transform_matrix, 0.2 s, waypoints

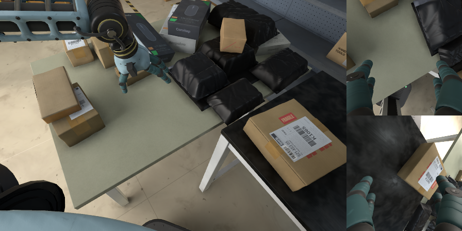R 459 -459 191, 0 52 -86, 0 86 52, 112, tips 18 -66 131, 19 66 131, -19 66 131, -19 -66 131. L 479 233 204, 28 -9 -95, 41 -89 21, 112, tips 19 66 131, 19 -66 132, -19 -66 131, -19 66 131. Camera 122 22 600, 54 19 -82, 32 -95 0
right matrix: -1.000 -0.004 -0.004 0.459 -0.006 0.856 0.517 -0.459 0.001 0.517 -0.856 0.191; gripper: 0.112; thumb: 0.018 -0.066 0.131; index: 0.019 0.066 0.131; middle: -0.019 0.066 0.131; ring: -0.019 -0.066 0.131
left matrix: 0.868 0.408 0.284 0.479 0.449 -0.889 -0.094 0.233 0.214 0.209 -0.954 0.204; gripper: 0.112; thumb: 0.019 0.066 0.131; index: 0.019 -0.066 0.132; middle: -0.019 -0.066 0.131; ring: -0.019 0.066 0.131

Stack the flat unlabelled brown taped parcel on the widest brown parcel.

right matrix: -1.000 -0.004 -0.003 0.459 -0.005 0.856 0.517 -0.459 0.001 0.517 -0.856 0.191; thumb: 0.019 -0.066 0.131; ring: -0.019 -0.066 0.132
left matrix: 0.805 0.501 0.318 0.461 0.520 -0.854 0.031 0.306 0.287 0.141 -0.948 0.204; index: 0.019 -0.066 0.131
